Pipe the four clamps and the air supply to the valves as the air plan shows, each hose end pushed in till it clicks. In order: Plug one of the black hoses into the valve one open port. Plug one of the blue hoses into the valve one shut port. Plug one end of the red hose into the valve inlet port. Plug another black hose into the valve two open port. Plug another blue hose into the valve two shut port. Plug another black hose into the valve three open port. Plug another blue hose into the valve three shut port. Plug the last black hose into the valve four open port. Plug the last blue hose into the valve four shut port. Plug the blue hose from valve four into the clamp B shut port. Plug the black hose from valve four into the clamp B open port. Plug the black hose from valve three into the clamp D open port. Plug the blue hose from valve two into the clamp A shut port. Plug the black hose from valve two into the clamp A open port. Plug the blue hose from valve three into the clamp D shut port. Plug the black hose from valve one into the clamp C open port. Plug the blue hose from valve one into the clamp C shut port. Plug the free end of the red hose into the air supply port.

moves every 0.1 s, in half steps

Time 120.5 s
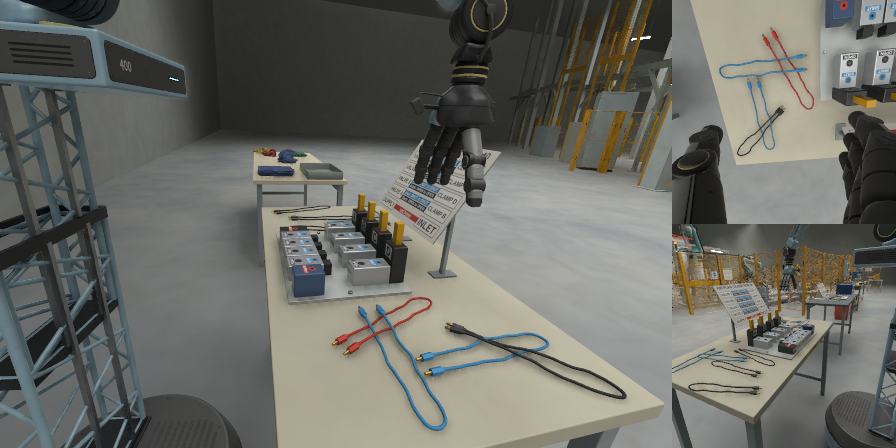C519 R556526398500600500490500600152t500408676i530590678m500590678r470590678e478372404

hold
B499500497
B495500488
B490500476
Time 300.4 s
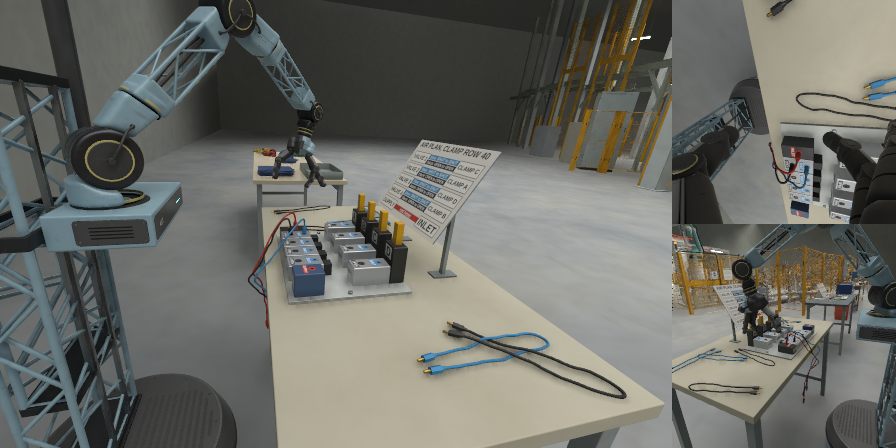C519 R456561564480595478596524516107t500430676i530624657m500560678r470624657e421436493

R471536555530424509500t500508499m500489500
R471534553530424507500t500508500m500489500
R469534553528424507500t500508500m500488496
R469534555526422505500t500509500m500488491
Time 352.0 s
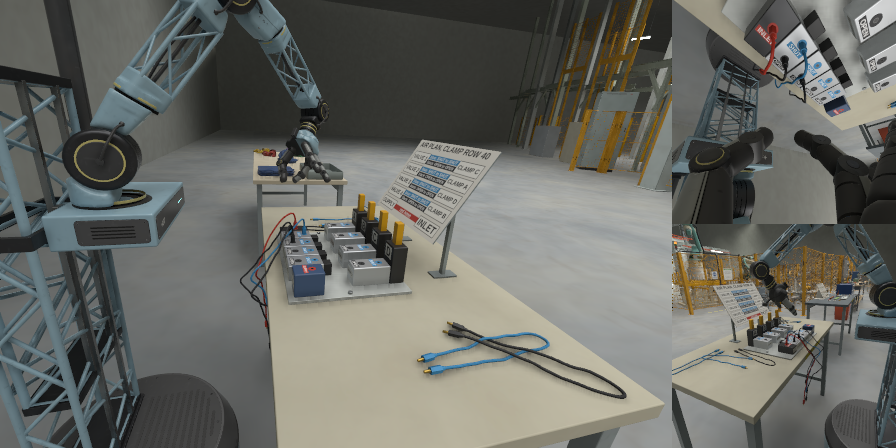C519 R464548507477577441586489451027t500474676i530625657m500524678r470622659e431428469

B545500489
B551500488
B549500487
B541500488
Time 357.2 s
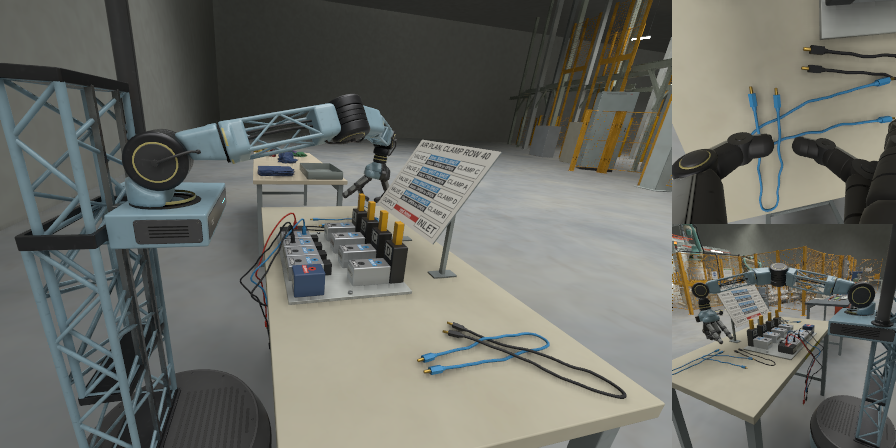C519 R543587589488599496402488488020t500477658i530625657m500519660r470620661e506501486

R507524513508474495500t500501500i500499500m500500501r500505496
R503510506504488498500t500502499m500498499r500505496
Rt500501500i500501499m500503501r500504497
Rt500501500i500505496r500503497
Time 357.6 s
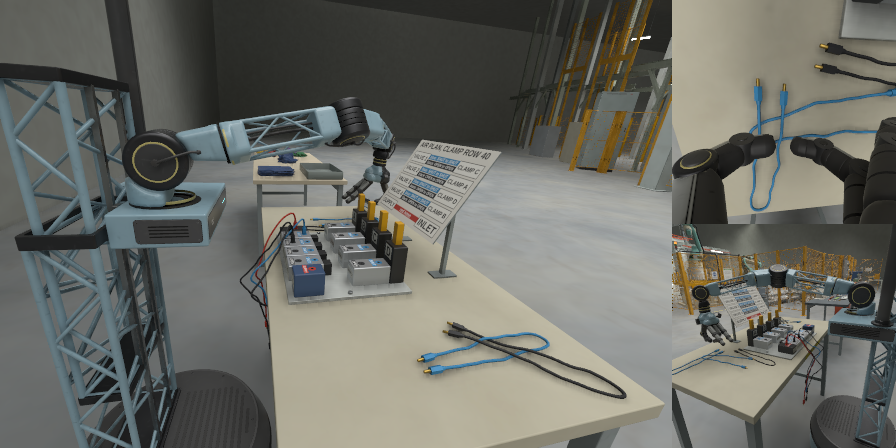C519 R544589590490599498403489479017t500478657i530621661m500518659r470623658e506503486

Ri500505496
Rr500503497
hold
R500500500
R500500502
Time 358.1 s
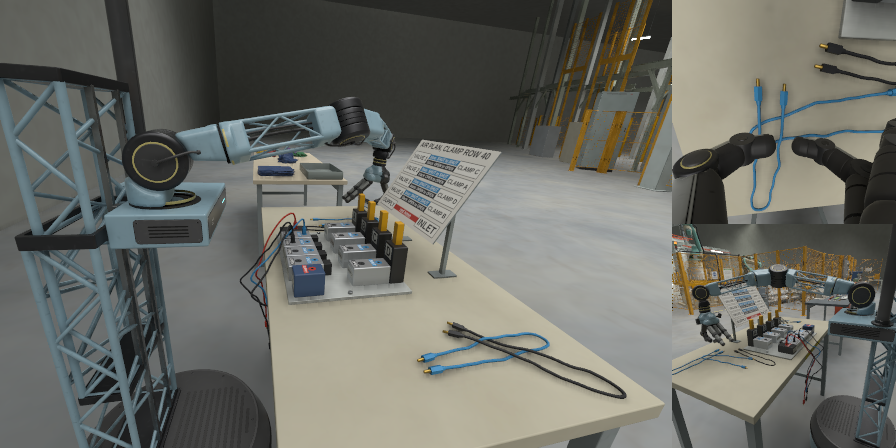C519 R544589590490599498403490480017t500478657i530623658m500519660r470622659e506502486

hold
hold
hold
hold
Re494486505
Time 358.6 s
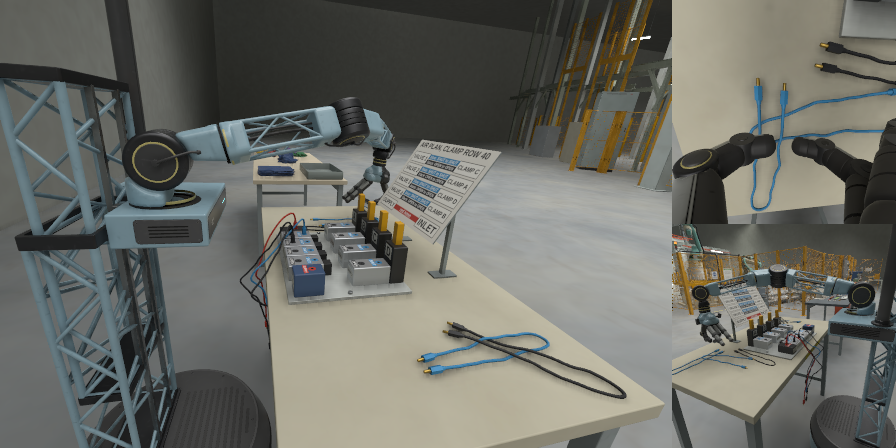C519 R544589590490599498403490480017t500478657i530623658m500519660r470622659e506503486

Re487470511
Re483462516
Re481462516
Re482464518
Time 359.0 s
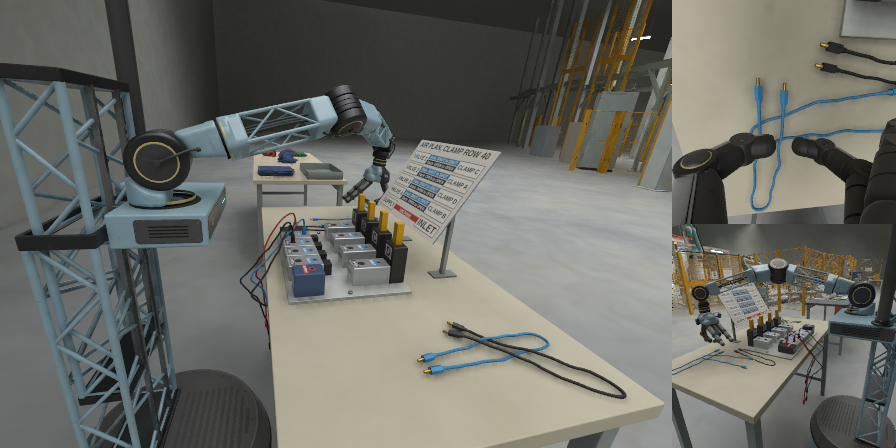C519 R544590590490599498403490480017t500478657i530623658m500519660r470622659e503495489

Re480466518
Re478466520
Re478468520
Re478472522
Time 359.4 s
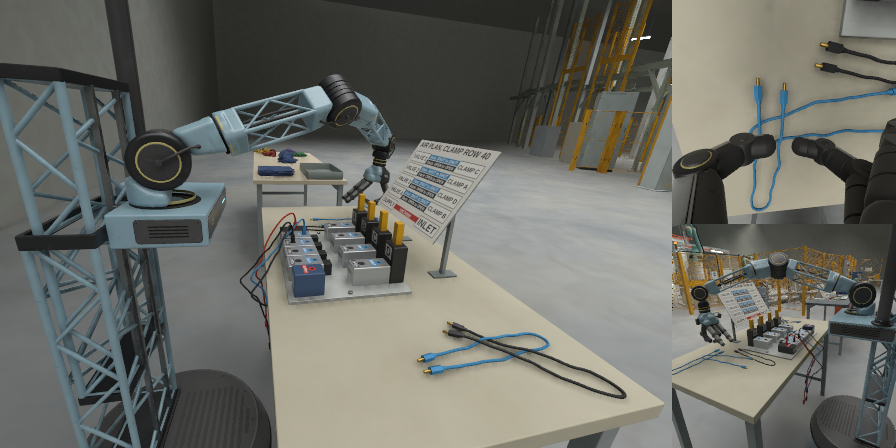C519 R544589590490599498403490480017t500479657i530623658m500519660r470622659e498488494

Re476472522
Re476474524
Re476476524
R500500498e474478524
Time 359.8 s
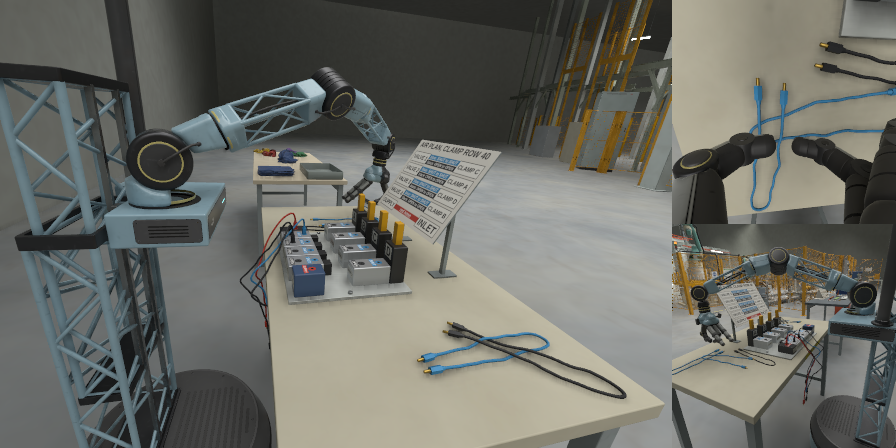C519 R544589590490599498403490480017t500479657i530623658m500519660r470622659e493483499

Re474480524
Re474482526
Re474484526
Re474484526
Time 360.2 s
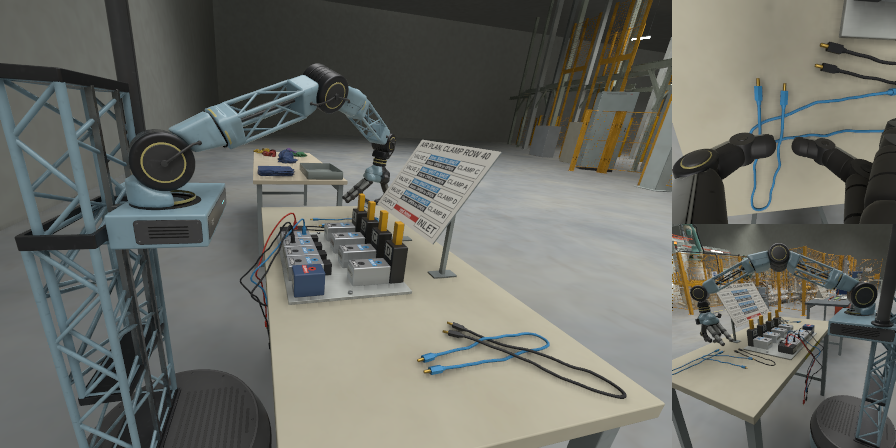C519 R544589590490599498403490479017t500479657i530623658m500519660r470622659e488479504

Re472486529
Re472488529
hold
hold
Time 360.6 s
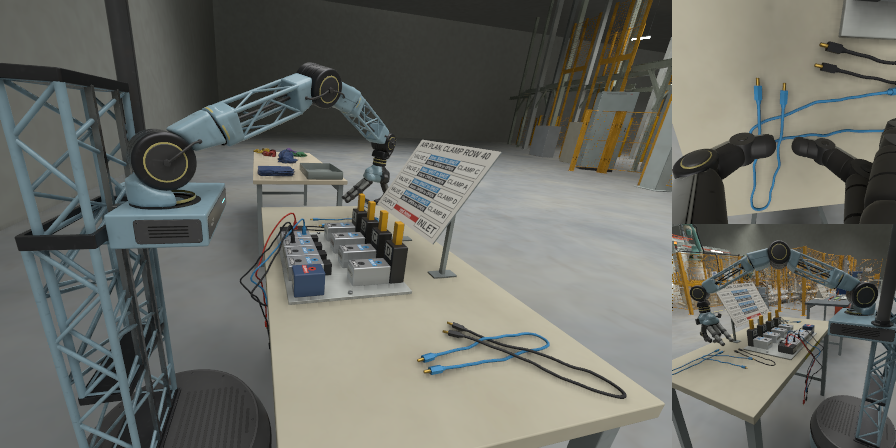C519 R544589590490599498403490480017t500479657i530623658m500519660r470622659e483477509

hold
hold
hold
R499498488
R500494476
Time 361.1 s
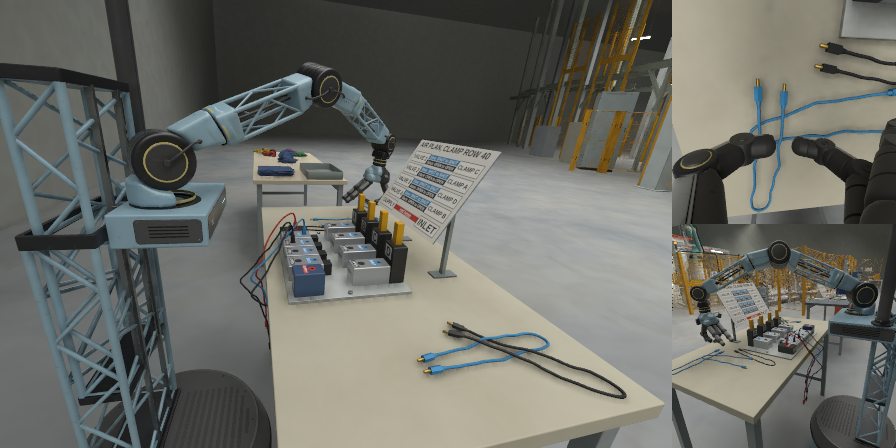C519 R544589590490599498403490480017t500479657i530623658m500519660r470622659e483476508

R499490466
R499490462
R499492466
R499492472e495480488
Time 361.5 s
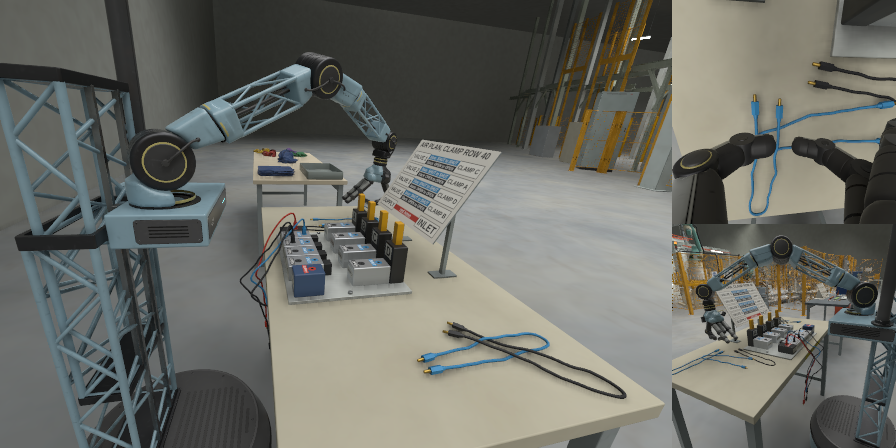C519 R543588582490600498403490479017t500479657i530623658m500519660r470622659e483470503

R501494484
hold
hold
hold
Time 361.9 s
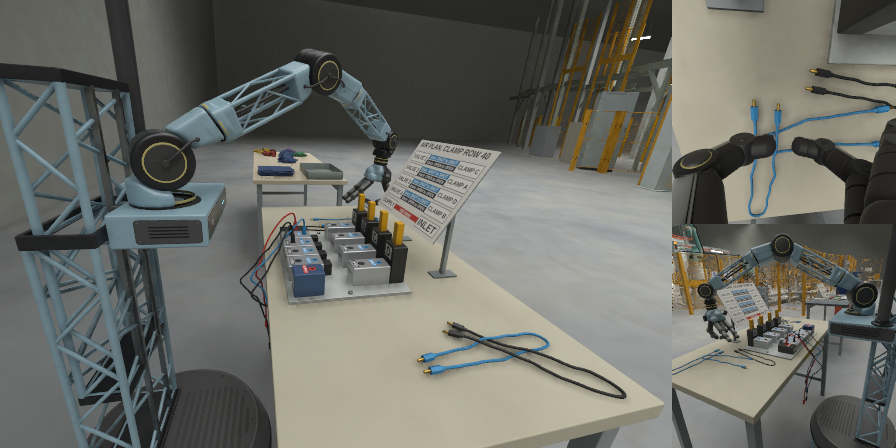C519 R543587580490599498403490479017t500479657i530623658m500519660r470622659e482468503

R498516500500500498500
R500534500501502492500
R500556500503502488500
R500568500503500484500
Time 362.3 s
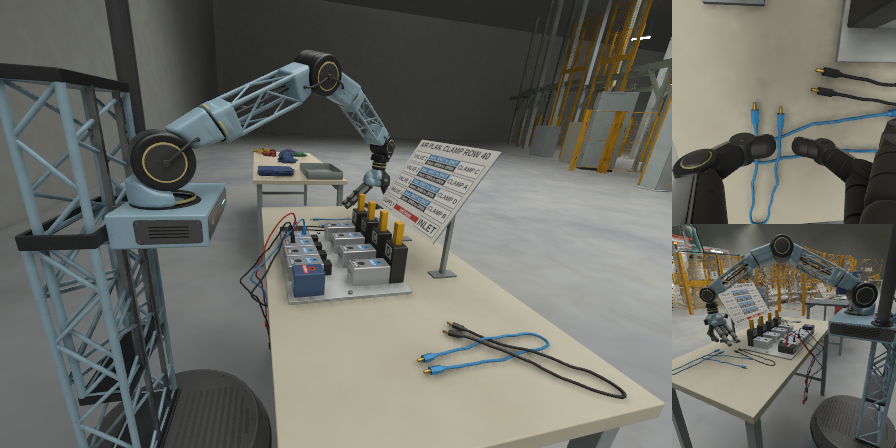C519 R544594580495600499402495480017t500479657i530623658m500519660r470622659e482469504

R500562498503500484500
R498544500503500488500
R500520500
hold
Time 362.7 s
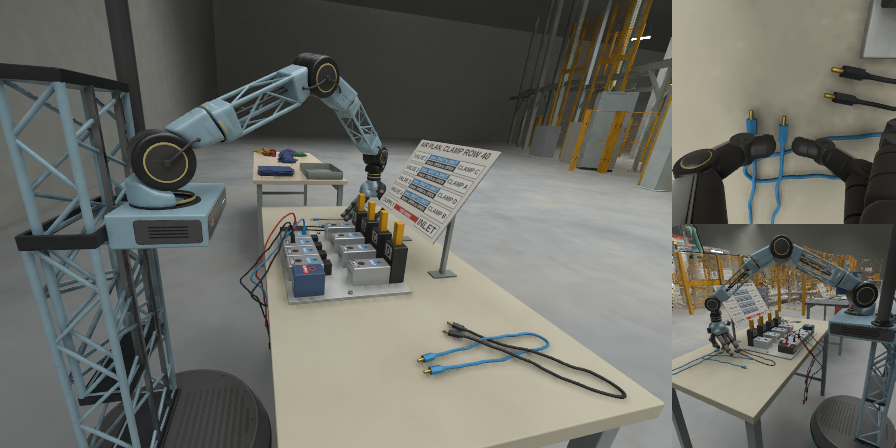C519 R544604580503600500402503480017t500479657i530623658m500519660r470622659e481470506

hold
hold
hold
R498504500
R496508500
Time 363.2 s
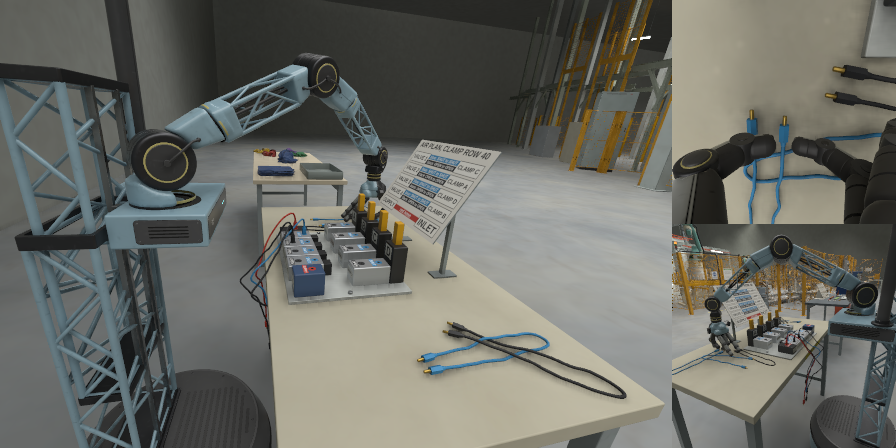C519 R544604581503600500402503480017t500479657i530623658m500519660r470622659e481470506

R496508500
R496508500
R496508500
R496510500500502500500
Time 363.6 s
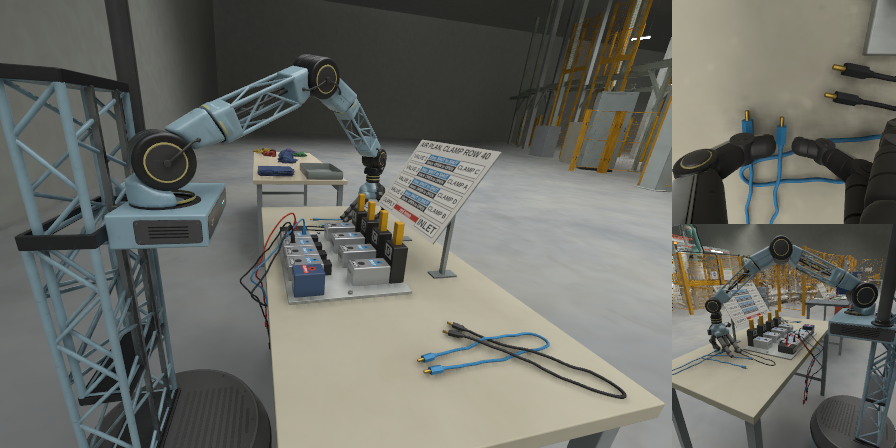C519 R543606581503600500402503480017t500479657i530623658m500519660r470622659e481471507

R496510500
R498508500
R500508500
R500510500
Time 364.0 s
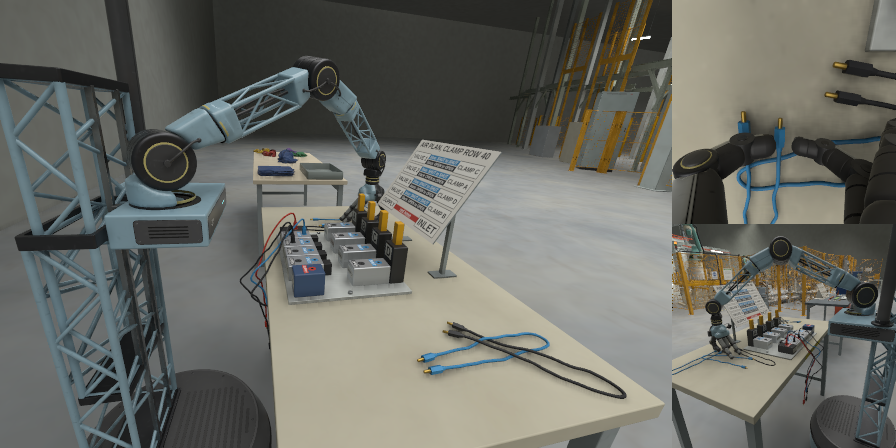C519 R543608581503600500402503481017t500479657i530623658m500519660r470622659e481472508

R500512500
R500510500
R500500500
Rt500499501
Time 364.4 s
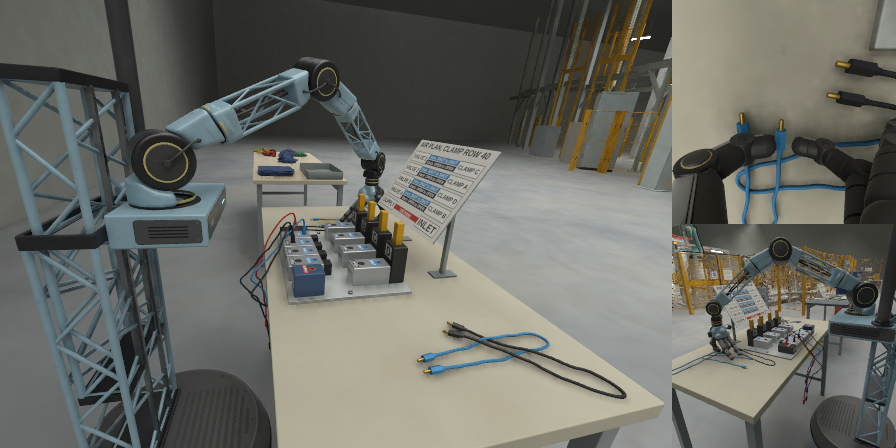C519 R543609581504600500402504481017t500479657i530623658m500519660r470622659e481472508

hold
hold
hold
hold
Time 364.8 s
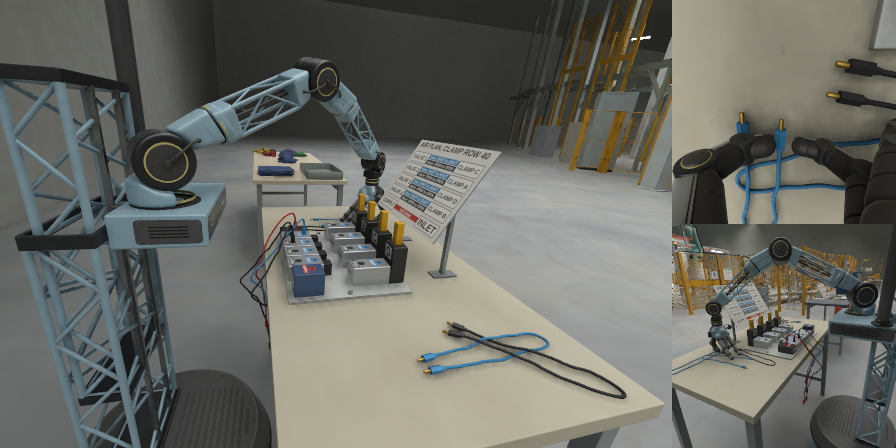C519 R543609581504600500402504481018t500478658i530623658m500519660r470622659e481472508

R496500498
R490500497
R480500496
R472500497
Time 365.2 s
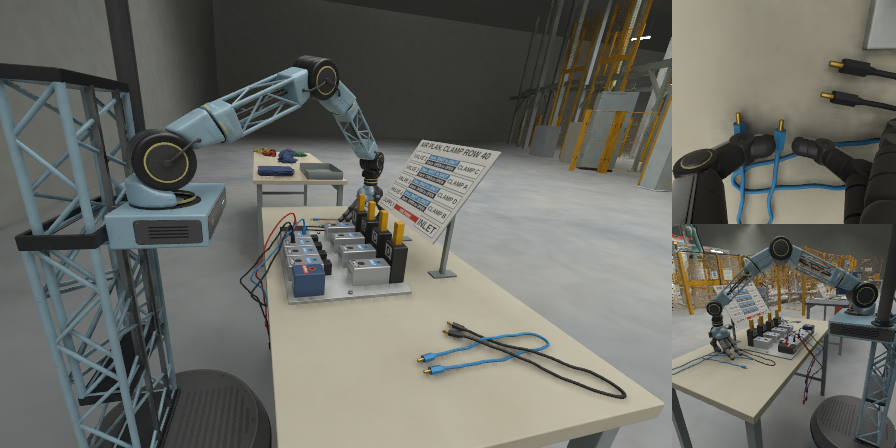C519 R540609581504600500402504481018t500478658i530623658m500519660r470622659e480471508

R465498495
R467498495
R484498497499500506500
R502498502497500512500
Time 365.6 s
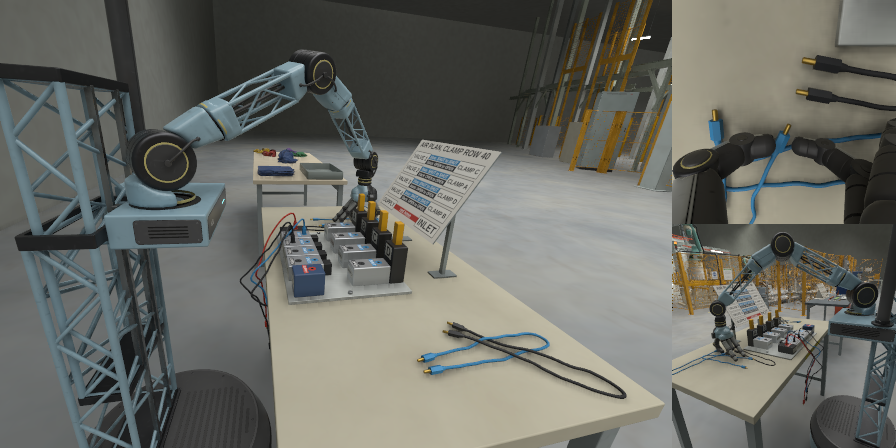C519 R534609580502600500402502481018t500478658i530623658m500519660r470622659e478468508

R510500501499500510500
R504500500
R498496500500500502500
hold
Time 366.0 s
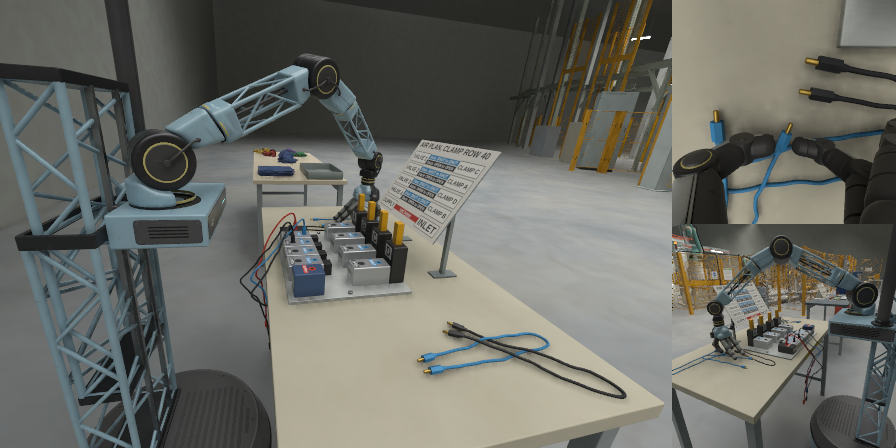C519 R535609580497600499402497481018t500478658i530623658m500519660r470622659e481471507

hold
hold
hold
R500502500500506500500
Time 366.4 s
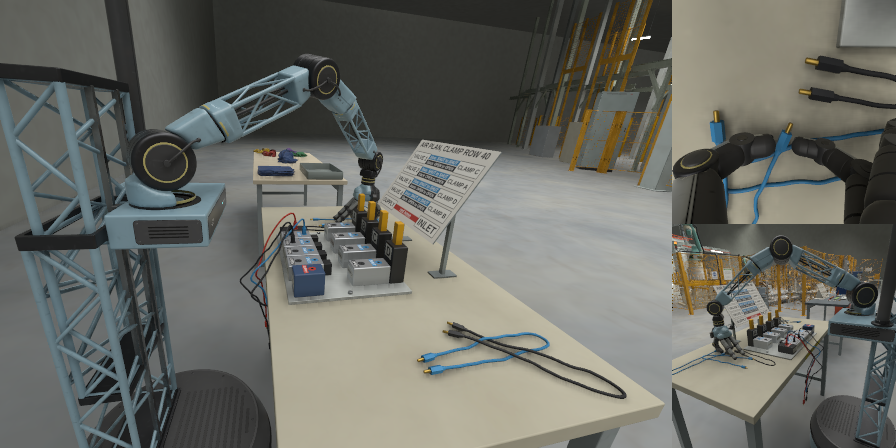C519 R535609580497600499402497482018t500478658i530623658m500519660r470622659e481471507

R500506500500518502500
R500510500500524504500
R500512500501526506500
R498510500501528506500
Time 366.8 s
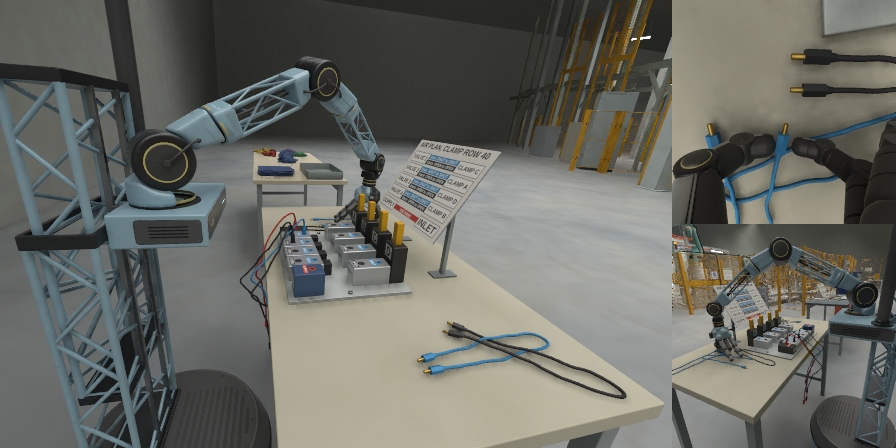C519 R535610580494600500400494499018t500478658i530623658m500519659r470622659e482472507

R500498500500490498500
Rm500501502
hold
hold
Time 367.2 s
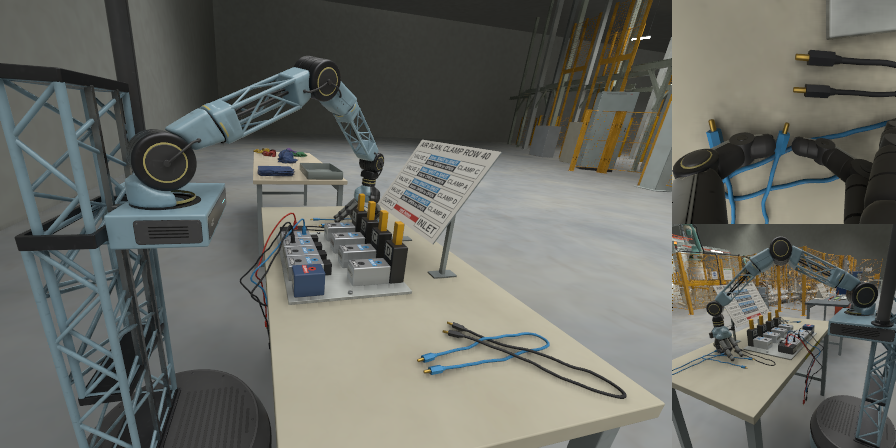C519 R535610580495600500400495492018t500478658i530623658m500519660r470622659e482472507

hold
hold
hold
Rt500504500m500497501r500502498
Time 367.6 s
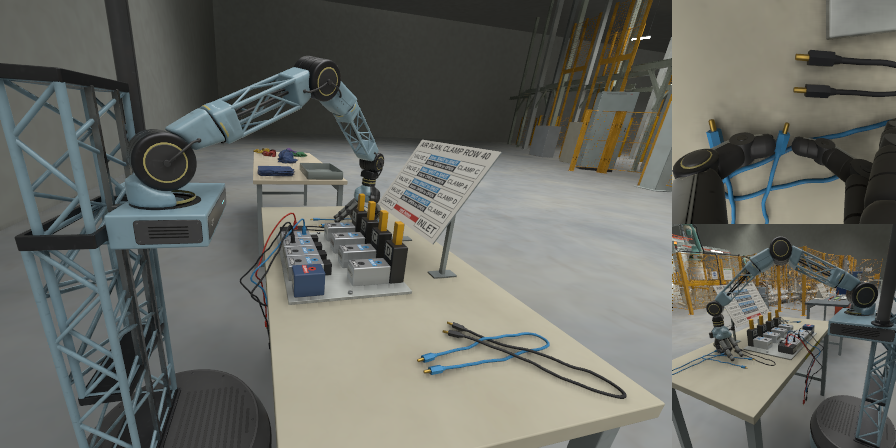C519 R535610580495600500400495493018t500478658i530623658m500519660r470622659e481472507

Rt500505500m500495500
Rt500505500
Rt500504500m500495500r500503497
Rt500499500m500495500
